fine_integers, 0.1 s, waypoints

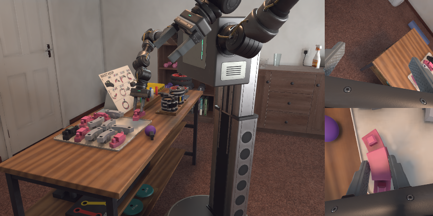R 288 -371 104, 27 31 -91, 76 -65 0, 33. L 419 376 522, 73 -16 -66, -3 -98 21, 110. Base. Camera 698 1063 597, -35 -88 -31, -93 37 0
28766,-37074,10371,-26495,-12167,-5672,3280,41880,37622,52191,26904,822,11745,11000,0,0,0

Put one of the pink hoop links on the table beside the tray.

35312,-29391,11054,-23736,-16028,-5112,59,41996,37541,52137,26905,820,11734,11000,-27,0,3
